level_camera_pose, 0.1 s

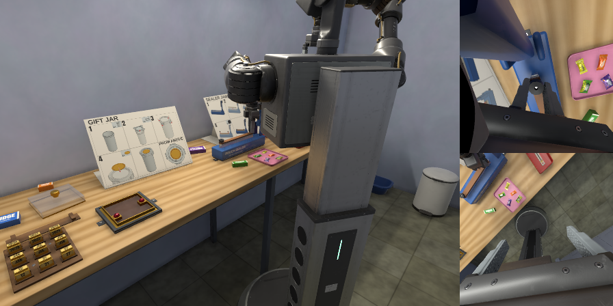R 381 87 1208, 0 100 0, 97 0 24, 110. L 125 459 1426, 0 100 0, 28 0 -96, 26. Base. Camera 563, 0 39 92, 100 -1 0
R595522552500600500597500524110 L531615607500600500528500404026 B500500500

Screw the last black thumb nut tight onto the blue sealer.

L531614607500600500515500401041
